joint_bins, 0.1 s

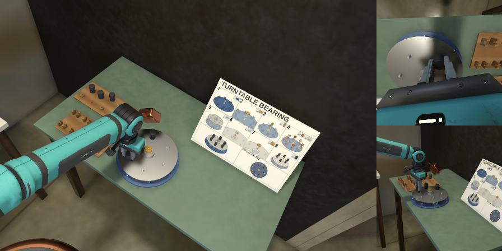R joints -1 -2 111 0 71 -15, 625 7 875, 0 0 -100, -27 96 0, 24. Camera 246 -393 1847, 53 26 -81, 60 -79 14

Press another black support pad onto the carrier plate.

128 128 129 128 127 128 3
